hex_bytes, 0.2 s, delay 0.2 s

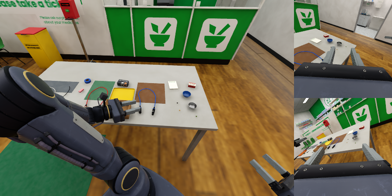R 449 520 160, -36 7 93, 87 39 30, 110. L -55 460 392, 89 18 43, 44 -5 -89, 44. Camera 733, 0 72 70, 100 0 0

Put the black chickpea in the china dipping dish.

8008088017FF8008000007BA768A5A8266E97F8B92
